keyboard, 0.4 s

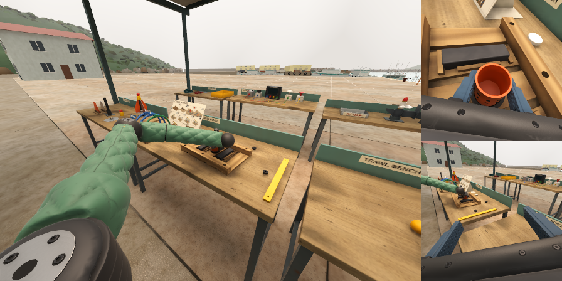R 678 187 54, -32 7 95, 91 -26 32, 110. L 27 483 883, -32 57 76, 92 0 39, 51. Base. Head 37 26. Camera 540, 0 45 89, 100 0 0

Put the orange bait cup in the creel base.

L> f8 s1 x6
